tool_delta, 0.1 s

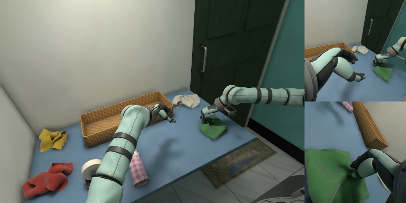R 235 576 627, 0 100 0, -94 0 34, 6, tips 12 25 105, 18 44 106, 3 43 106. L 43 419 507, 76 64 13, 17 -1 -99, 43, tips 12 -11 104, 18 -67 105, 3 -67 105. Base. Camera 1370, -5 56 83, 100 8 0

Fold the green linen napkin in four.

R500499504500500500494t502522493i499488495m500495497 L500500500500500500501t500500500i500500500m500500500 B500500500
